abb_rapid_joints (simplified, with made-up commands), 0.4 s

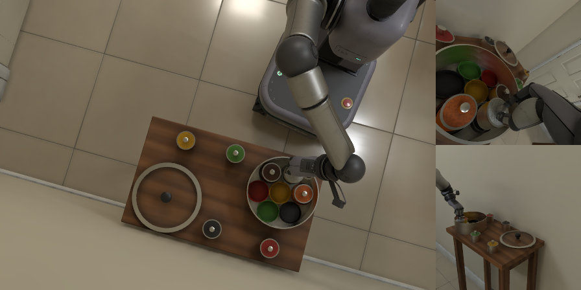R joints 134 0 50 90 115 90 -40, 478 -6 80, 1 0 -100, 27 -96 1, 2, tips 13 29 104, 13 50 105, 5 38 53, -8 36 47. Torso joints 598. Base. Camera 631 -168 1388, -10 -4 -99, -41 91 0
MoveAbsJ [133.8,0.2,49.7,89.8,115.2,89.9,-39.6], v10, fine, tool0;
g_MoveTo 2.5;
Set_thumb [13.0,28.7,104.0];
Set_index [13.2,49.6,105.0];
Set_middle [5.5,37.9,53.1];
Set_ring [-8.3,35.8,46.7];
Set_torso [597.7];
Set_base [0.0,0.0,0.0];

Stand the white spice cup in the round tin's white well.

MoveAbsJ [132.2,-0.4,48.9,90.5,114.3,88.2,-37.9], v50, fine, tool0;
g_MoveTo 0.3;
Set_thumb [13.0,34.7,103.0];
Set_index [14.2,42.6,103.0];
Set_middle [5.4,37.4,53.6];
Set_ring [-8.3,35.3,47.0];
